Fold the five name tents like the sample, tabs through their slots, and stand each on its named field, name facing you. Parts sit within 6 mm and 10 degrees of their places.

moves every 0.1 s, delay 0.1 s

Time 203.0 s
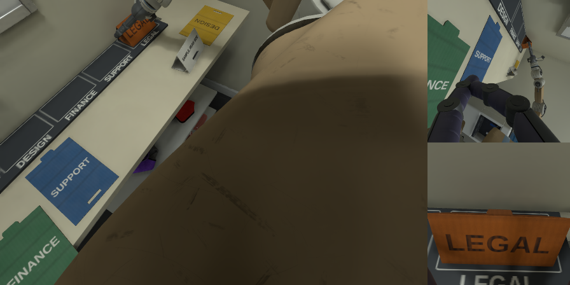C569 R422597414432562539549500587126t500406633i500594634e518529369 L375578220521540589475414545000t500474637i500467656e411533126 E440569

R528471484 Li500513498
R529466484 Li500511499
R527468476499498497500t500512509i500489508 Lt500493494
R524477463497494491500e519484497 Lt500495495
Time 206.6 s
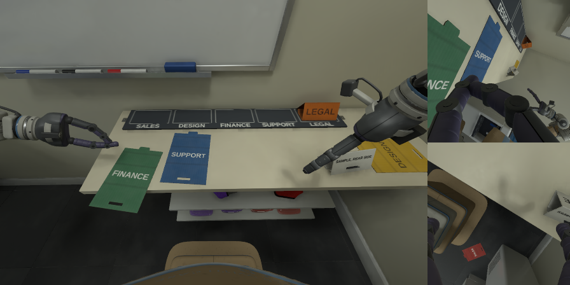C550 R565568302491598515586500551126t500421644i500578644e619493265 L422583330588540526526414544000t500474637i500466656e359538252 E500550

Lt500495495
hold
Li500511500 B498500500
B493501500
B485501500
Li500513499 B477501500
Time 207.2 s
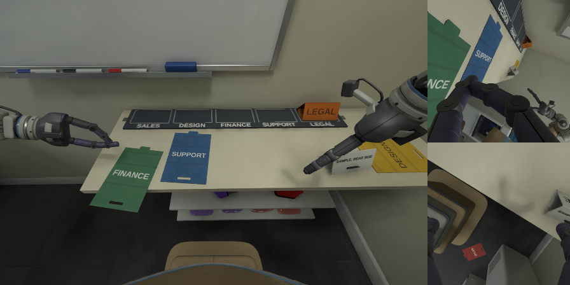C550 R565569301491599515586500551126t500421644i500578644e618493264 L422583329588541526527414544000t500474636i500466656e359538251 E500550

Li500511499 B469502500
Li500511499 B462503500
Lt500494496i500513498 B455503500
Li500511499 B450503500
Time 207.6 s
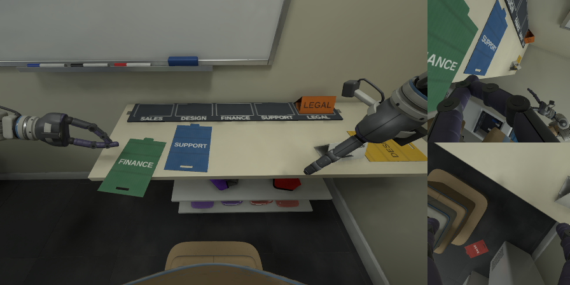C550 R565568301491598515586500551126t500421644i500578644e619493264 L422583329588540526527414544000t500474637i500467656e359538251 E500550

B444504499
Lt500494494 B438504499
Lt500495495 B436504500
B431504500
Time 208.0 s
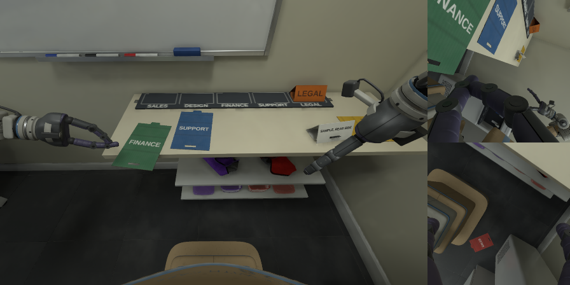C550 R565568301491598515586500551126t500421644i500578644e619493264 L422583329588540526526414544000t500473637i500466656e359538252 E500550

B430505500
B428505500
B429505500
B429505499
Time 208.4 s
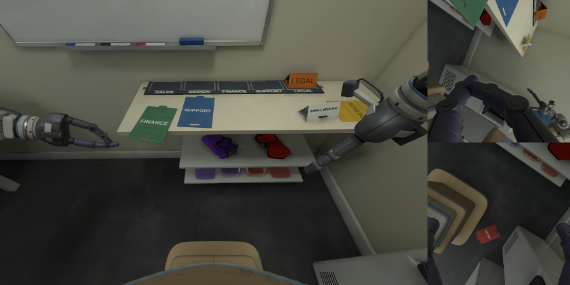C550 R565568302491598515586500551126t500421644i500578644e619493265 L422583330588540526526414544000t500474636i500466656e359538252 E500550

B433504499
Lt500495496 B435504500
B438504500
B441504500
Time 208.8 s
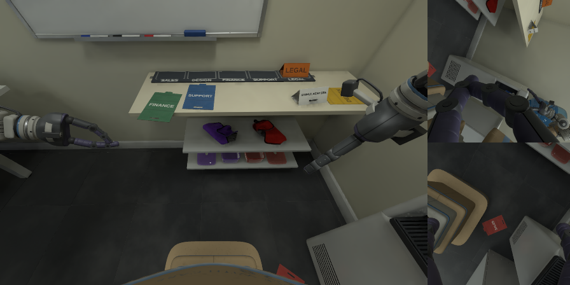C550 R565568302491598515586500551126t500421644i500578644e618493265 L422583330588540526526414544000t500474636i500466656e359538253 E500550

B449503500
B452503500
Lt500495495 B460503500
B467502500
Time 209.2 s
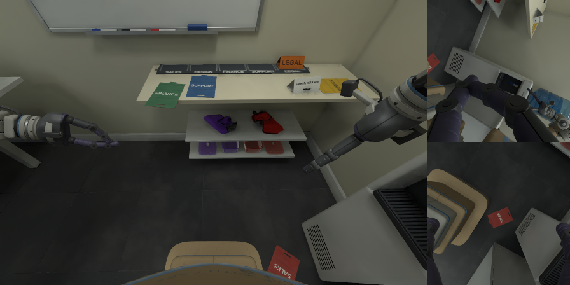C550 R565568302491598515586500551126t500421644i500578644e618493265 L422583330588540526526414544000t500474637i500466656e359538253 E500550

B474502500
B483501500
B490500499
hold
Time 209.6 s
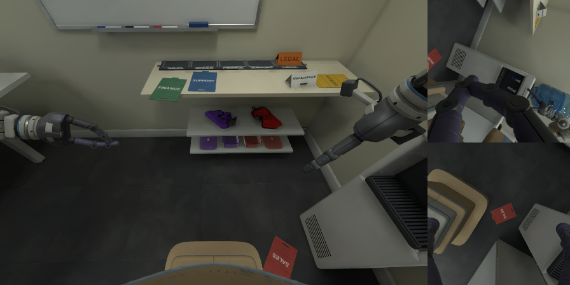C550 R565568302491598515586500551126t500421644i500578644e619493266 L422583330588540526526414544000t500474636i500466656e360538253 E500550

hold
Lt500495496
hold
hold
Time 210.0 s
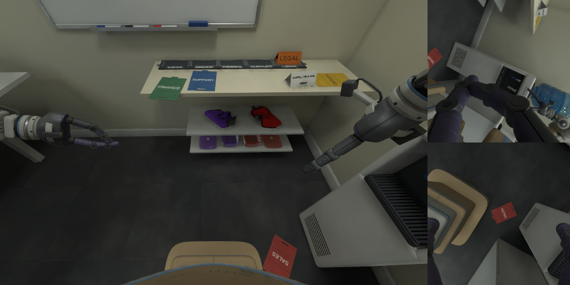C550 R565568302491598515586500551126t500421644i500578644e618493265 L422583330588540526526414544000t500474636i500466656e359538252 E500550

hold
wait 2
Rt500501501i500499501
Rt500503502i500498502
Rt500504502i500497502 Lt500495495
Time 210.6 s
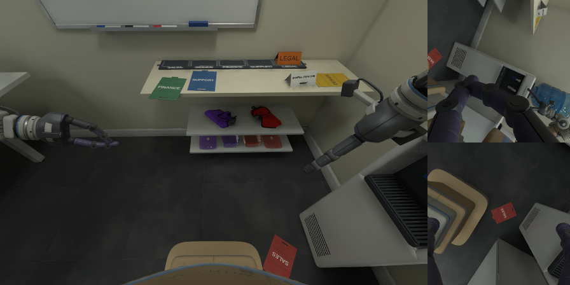C550 R565568302491598515586500551126t500422644i500577645e619493265 L422583330588540526526414544000t500474636i500466656e359538252 E500550

Ri500497502
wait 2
Ri500499500
Lt500495496
R502509505499506500500t500511500i500489500
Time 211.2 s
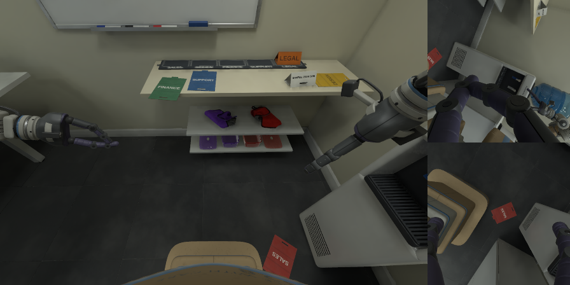C550 R565568302491598515586500551126t500425646i500574647e619493265 L422583330588540526526414544000t500474636i500466656e359538252 E500550

R504529519497518499500t500512500i500488500
R506545529496529499500t500511500i500489500
R507550532497534499500t500508500i500490499
R507553529497538499500t500506500i500490500 Lt500495496
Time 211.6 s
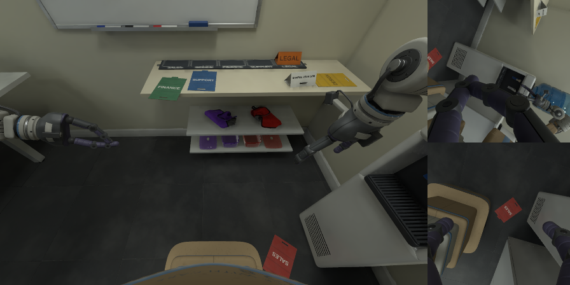C550 R567583311497599512598501522106t500438646i500561647e615497274 L422583330588541526527414544000t500474636i500466656e359538252 E500550

R508554524497541500500t500505500i500489500e482529532
R509557519497543501500t500506500i500488500 Li500511499
R509558513497545501500t500507500i500489497
R510560506498547502500t500508500i500489492
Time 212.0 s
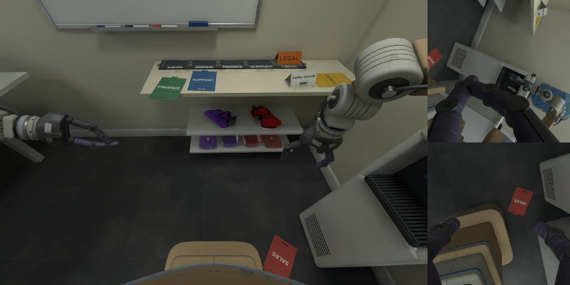C550 R570607321502600505593500462084t500446646i500547647e608510288 L422583330588541526527414544000t500474637i500467656e359538252 E500550

R510560500498549503500t500508500i500488486
R510558493499549503500t500508497i500496493 Lt500495495
R510558487500550502500t500508493i500497493 Li500511500
R510557481501550501500t500508490i500499496e508542495
